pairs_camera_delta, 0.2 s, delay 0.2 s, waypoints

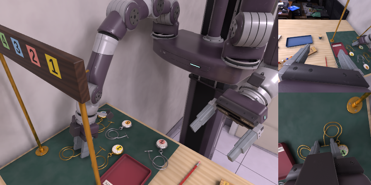R -204 203 660, -22 91 35, -70 -40 59, 38. L 168 106 425, -71 69 -10, -53 -45 72, 94. Camera 551, 0 -83 -55

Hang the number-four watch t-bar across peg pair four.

R: position x=+0 y=+1 z=+1 rotation rx=+0.1 ry=+0.0 rz=+0.0 grip=-11 | L: position x=-1 y=+1 z=+0 rotation rx=-0.1 ry=+0.3 rz=+0.0
